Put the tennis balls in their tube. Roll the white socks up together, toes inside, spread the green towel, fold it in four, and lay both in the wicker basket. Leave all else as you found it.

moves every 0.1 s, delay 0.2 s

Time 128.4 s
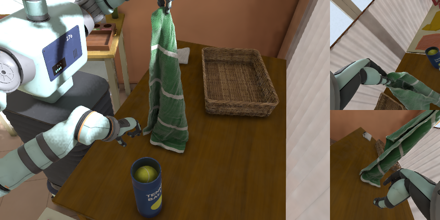C544 R473639363511599509574486566026t513513605i513566605m505537563e390611306 L498558404507600495424509565000t512462605i514448606m505462552e490553486

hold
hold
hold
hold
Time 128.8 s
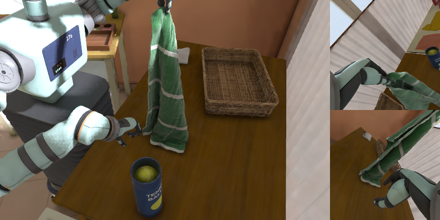C544 R473639363511599509574486566026t513513605i513566605m505537563e390611306 L498558404507600495424509565000t512462605i514448606m505462552e490553486

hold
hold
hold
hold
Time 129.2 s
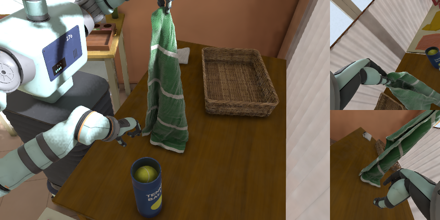C544 R473639363511599509574486566026t513513605i513566605m505537563e390611306 L498558404507600495424509565000t512462605i514448606m505462552e490553486

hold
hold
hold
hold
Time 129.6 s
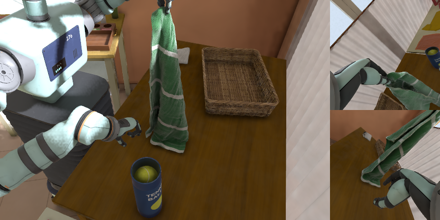C544 R473639363511599509574486566026t513513605i513566605m505537563e390611306 L498558404507600495424509565000t512462605i514448606m505462552e490553486

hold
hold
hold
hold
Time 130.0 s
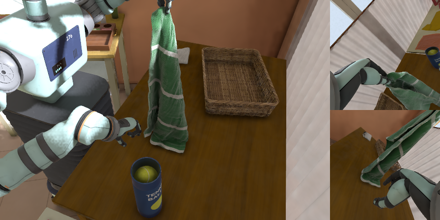C544 R473639363511599509574486566026t513513605i513566605m505537563e390611306 L498558404507600495424509565000t512462605i514448606m505462552e490553486

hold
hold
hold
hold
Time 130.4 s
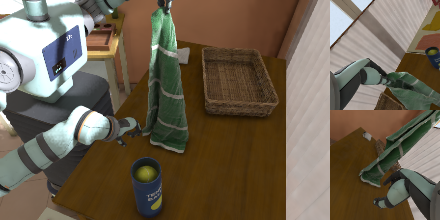C544 R473639363511599509574486566026t513513605i513566605m505537563e390611306 L498558404507600495424509565000t512462605i514448606m505462552e490553486

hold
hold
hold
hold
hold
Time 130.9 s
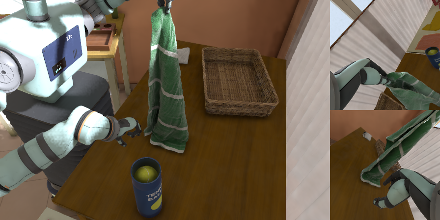C544 R473639363511599509574486566026t513513605i513566605m505537563e390611306 L498558404507600495424509565000t512462605i514448606m505462552e490553486

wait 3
R500502504503503501500t500505500i500495500
R500505506506507503500t500504500i500496500m500500499
R500508508509510504500t500502500i500499500
R501510510510512504500t500502500i500498500
